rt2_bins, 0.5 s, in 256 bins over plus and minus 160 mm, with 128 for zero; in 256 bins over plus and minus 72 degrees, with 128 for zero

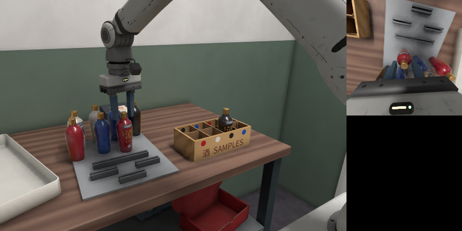R 650 204 128, 0 0 -100, -24 97 0, 40. Base. Camera -11 407 363, 82 -46 -33, -49 -87 0

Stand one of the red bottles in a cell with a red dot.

0 128 128 128 128 128 128 254 128 128 128
